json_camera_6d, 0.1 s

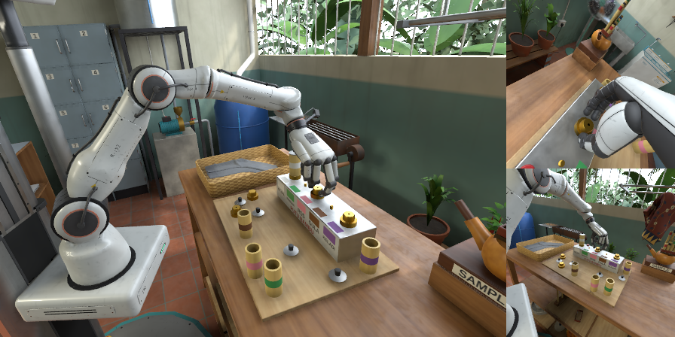R 210 59 877, 7 91 41, 50 33 -80, 39, tips 21 36 176, 34 97 178, 9 97 178, -14 58 90, -31 56 82. Base. Camera 568, -7 -91 -42
{"arm": {"position": [0.210, 0.059, 0.877], "rotation": [0.866, -0.262, 0.427, 0.496, 0.329, -0.804], "gripper": 0.039, "thumb": [0.021, 0.036, 0.176], "index": [0.034, 0.097, 0.178], "middle": [0.009, 0.097, 0.178], "ring": [-0.014, 0.058, 0.090], "little": [-0.031, 0.056, 0.082]}, "base": [0.000, 0.000, 0.000]}

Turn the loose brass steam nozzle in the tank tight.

{"arm": {"position": [0.209, 0.058, 0.876], "rotation": [0.616, -0.375, 0.693, 0.783, 0.201, -0.588], "gripper": 0.040, "thumb": [0.021, 0.036, 0.176], "index": [0.034, 0.097, 0.178], "middle": [0.009, 0.097, 0.178], "ring": [-0.014, 0.057, 0.094], "little": [-0.030, 0.055, 0.084]}, "base": [0.000, 0.000, 0.000]}
